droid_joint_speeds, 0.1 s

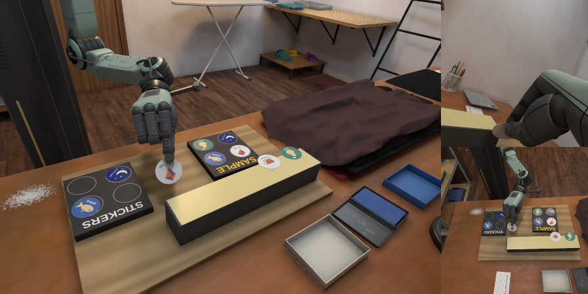R joints 40 -11 110 -67 -48 81, 362 -439 127, 19 -66 -72, -11 -75 66, 0, tips 19 49 148, 22 63 150, 8 54 76, -14 52 68. Torso joints 635. Base. Camera 430 -871 457, 7 81 -58, 100 -5 6

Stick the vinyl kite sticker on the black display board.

[0.38, -0.18, 0.28, 0.59, 0.32, -1.24, 1.00, 0.000, 0.000, 0.000, 0.000, 0.000, 0.000, 0.000, 0.000, 0.000, 0.000, 0.000, 0.000, 0.000, 0.000, 0.000, 0.00]
